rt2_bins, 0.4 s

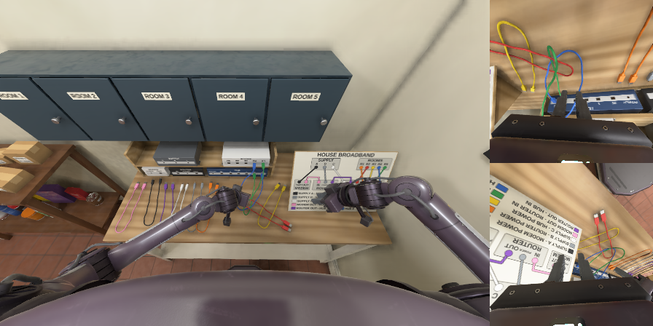R 409 -285 183, 36 30 -88, -63 78 0, 25. L 468 19 107, 53 -19 -83, 33 94 0, 16. Base. Head 0 52. Camera 129 -3 769, 61 0 -79, 0 -100 0

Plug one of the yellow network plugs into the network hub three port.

0 123 111 129 127 130 143 197 128 124 127 128 127 130 218 128 128 128 128 128
